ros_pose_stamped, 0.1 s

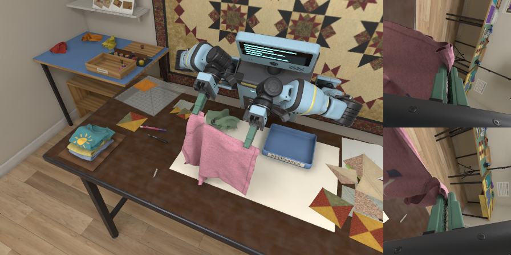R 677 -144 368, 84 0 -54, 54 -6 84, 5. L 681 46 300, 82 -1 -57, 57 -4 82, 4. Base. Camera 1265 152 900, -65 -35 -68, -46 89 -1
right_pose: {position: {x: 0.6765, y: -0.1436, z: 0.3679}, orientation: {x: 0.638, y: 0.603, z: 0.349, w: 0.327}}
right_gripper: {position: 0.0046}
left_pose: {position: {x: 0.6809, y: 0.0457, z: 0.2999}, orientation: {x: 0.640, y: 0.612, z: 0.330, w: 0.327}}
left_gripper: {position: 0.0043}
base: {forward: 0.0000, left: 0.0000, turn_left: 0.000}

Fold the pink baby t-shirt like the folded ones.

right_pose: {position: {x: 0.6949, y: -0.1548, z: 0.3671}, orientation: {x: 0.620, y: 0.604, z: 0.362, w: 0.347}}
right_gripper: {position: 0.0066}
left_pose: {position: {x: 0.6939, y: 0.0343, z: 0.2981}, orientation: {x: 0.627, y: 0.607, z: 0.347, w: 0.344}}
left_gripper: {position: 0.0064}
